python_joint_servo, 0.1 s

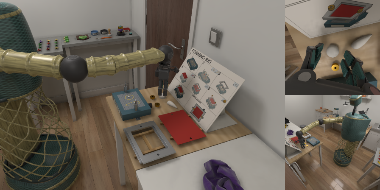R joints 88 2 87 51 90 86 45, 937 129 50, 1 0 -100, 6 -100 0, 64. Torso joints 638. Base. Camera 1048 -918 706, -18 81 -55, 98 22 0
arm.servo_j([1.530, 0.039, 1.521, 0.883, 1.566, 1.503, 0.782])
arm.gripper.move(0.064)
torso.move(0.638)
base.move(0.000, 0.000, 0.000)

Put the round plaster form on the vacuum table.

arm.servo_j([1.526, 0.037, 1.520, 0.880, 1.564, 1.500, 0.789])
